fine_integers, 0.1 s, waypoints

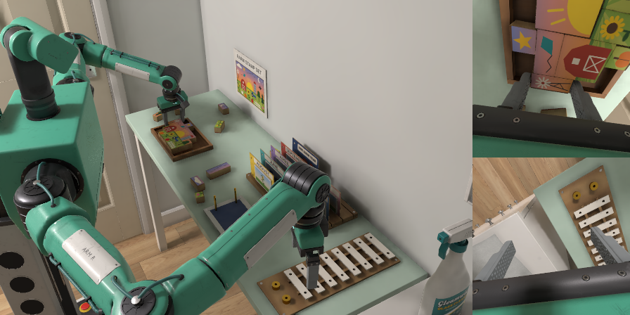R 601 -399 221, 0 0 -100, 0 100 0, 110. L 348 602 37, -6 21 -98, -95 -31 -1, 58. Base. Camera 393 -1112 1004, 9 82 -57, 99 -15 -6
60074,-39902,22056,-1,-31394,9,11000,34767,60241,3690,-24286,17565,2519,5832,0,0,0

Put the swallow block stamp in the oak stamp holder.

60080,-39875,22070,1,-31406,2,11000,34850,60527,5640,-24352,17557,2526,5832,0,11,-1
